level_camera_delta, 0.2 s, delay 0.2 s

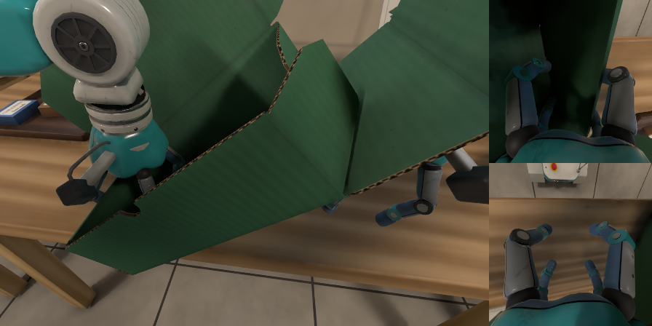R 126 207 187, -24 97 4, -61 -18 77, 75, tips 0 -44 124, 44 0 123, 0 44 123, -44 0 123. L -146 262 224, -13 99 2, -80 -9 -60, 66, tips 0 36 122, 45 0 123, 0 -43 123, -34 0 122. Base. Head 7 42. Camera 1049, 0 67 74, 100 0 0

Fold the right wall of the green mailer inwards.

R505494494503499546501t500500500m500500500r499500500 L502507498501498503467t500491500i487500498m500514499r508500499 B500500500
